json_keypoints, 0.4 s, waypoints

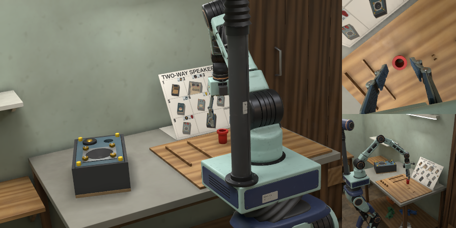R 568 -183 106, 8 -3 -100, -33 -94 0, 66. Base. Camera -1165 812 796, 87 -39 -31, -43 -90 -7
{"arm": {"points": [559.1, -180.3, 225.9, 582.7, -142.9, 106.4, 554.2, -223.8, 106.2]}, "base": [0.0, 0.0, 0.000]}

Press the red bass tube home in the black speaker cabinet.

{"arm": {"points": [559.3, -180.1, 205.5, 582.9, -142.9, 85.9, 554.5, -223.8, 85.9]}, "base": [0.0, -0.1, 0.000]}
